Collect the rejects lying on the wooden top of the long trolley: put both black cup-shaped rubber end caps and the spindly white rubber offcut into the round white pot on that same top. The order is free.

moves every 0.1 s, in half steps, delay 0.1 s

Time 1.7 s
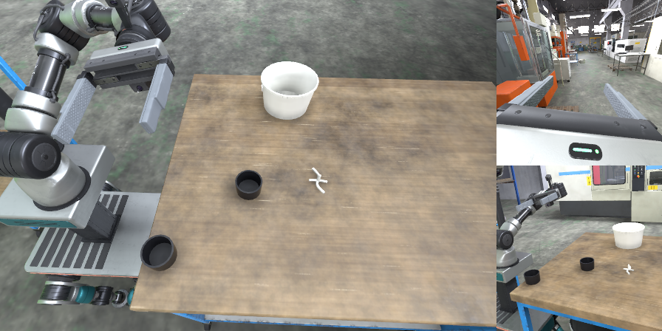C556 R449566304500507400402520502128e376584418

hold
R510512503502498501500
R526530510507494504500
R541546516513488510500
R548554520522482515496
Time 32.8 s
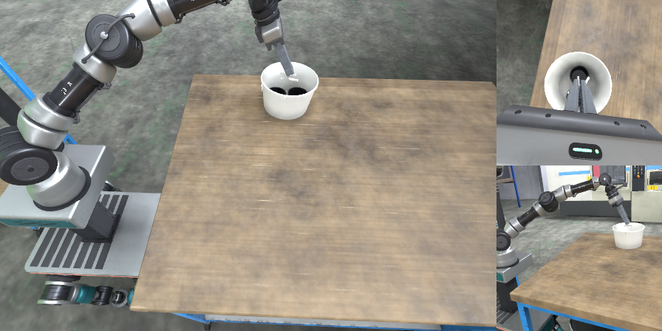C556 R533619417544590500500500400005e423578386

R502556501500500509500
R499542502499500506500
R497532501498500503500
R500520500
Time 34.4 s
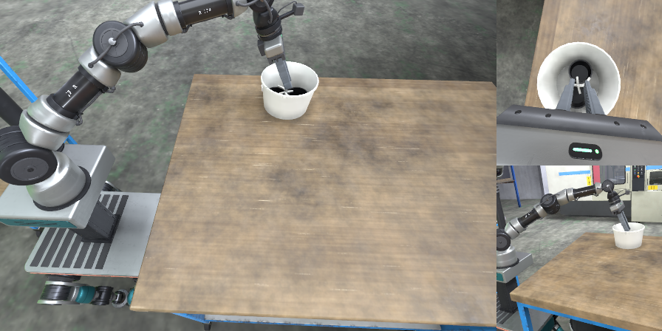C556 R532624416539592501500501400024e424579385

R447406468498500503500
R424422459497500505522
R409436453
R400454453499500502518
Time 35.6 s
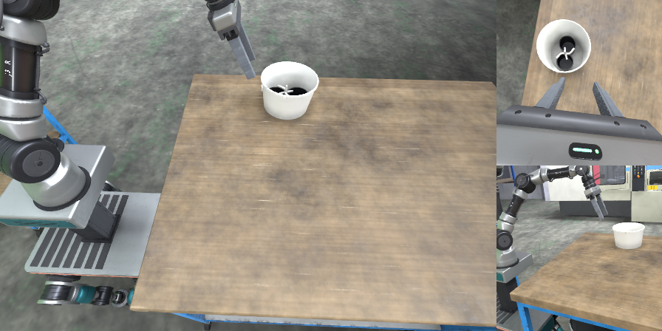C556 R502603400538593500499500400070e390549382

hold
hold
hold
hold
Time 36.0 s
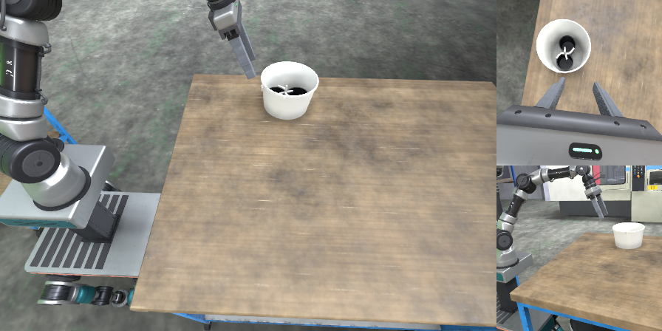C556 R502603400537593500499500400070e391550382

hold
hold
hold
hold
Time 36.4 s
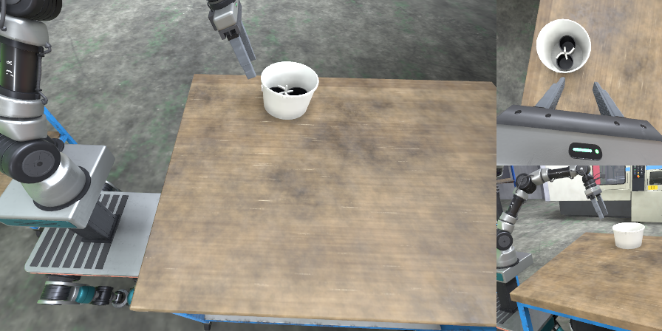C556 R502603401537593500499500400070e391550382

hold
hold
hold
hold
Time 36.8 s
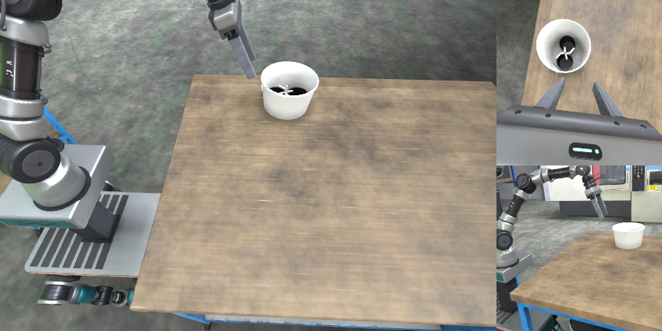C556 R502603401537593500499500400070e391550382

done
